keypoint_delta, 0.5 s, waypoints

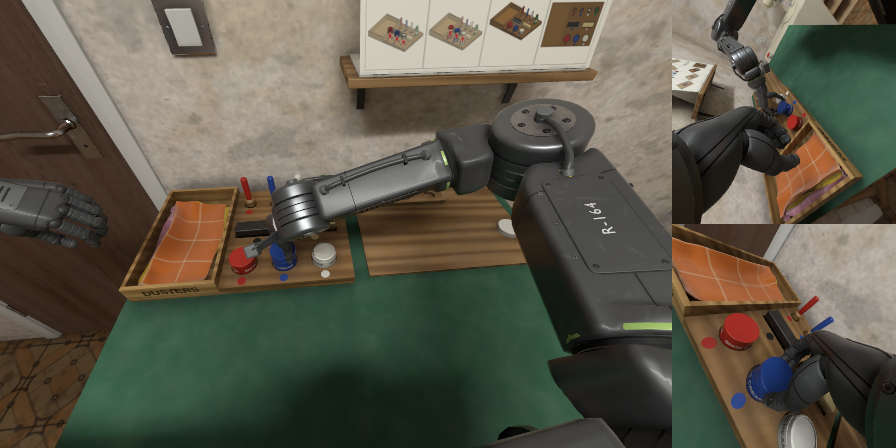R -107 428 344, 0 100 0, -50 0 86, 45, tips 13 10 105, 17 68 105, 4 66 105, -11 60 102, -23 61 92. L -373 296 253, -4 96 28, -99 -1 -11, 19, tips 16 -28 105, 18 -60 105, 3 -60 105, -10 -61 102, -23 -62 92. Base. Head -12 46. Camera 1297, 0 72 69, 100 0 0

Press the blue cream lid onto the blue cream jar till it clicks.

R500508500492501514507500488t501528494i499482497m501488497r500500500l500500500 L500500500504500501495500500t500500500i500500500m500500500r500500500l500500500
